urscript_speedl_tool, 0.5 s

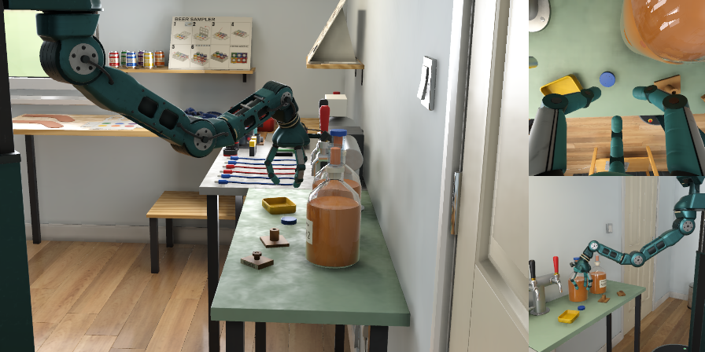R 72 443 1810, 0 100 -1, -57 -1 -82, 55, tips 0 -36 152, 31 18 152, -31 18 152. Base. Camera 573, 0 23 97, 100 -1 0

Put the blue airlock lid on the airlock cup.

speedl(in_tool([-0.027, -0.036, 0.146, 0.00, 0.00, 0.00]), a=5)
rq_move(161)
set_thumb([0.000, 0.000, 0.000])
set_index([0.000, 0.000, 0.000])
set_middle([0.000, 0.000, 0.000])
set_base([0.000, 0.000, 0.000])
